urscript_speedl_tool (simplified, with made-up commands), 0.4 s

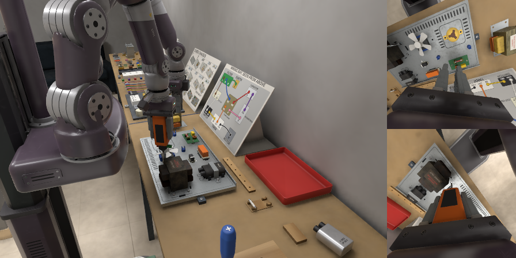R -114 410 783, 0 100 0, -98 0 19, 46. L -72 407 992, 0 100 0, 19 0 98, 19. Base. Camera 568, -1 45 89, 100 3 0

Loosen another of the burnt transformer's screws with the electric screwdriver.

right: speedl(in_tool([-0.001, 0.001, 0.029, 0.00, 0.00, 0.00]), a=5)
right: rq_move(157)
left: speedl(in_tool([0.000, 0.000, 0.000, 0.00, 0.00, 0.00]), a=5)
left: rq_move(203)
set_base([0.000, 0.000, 0.000])
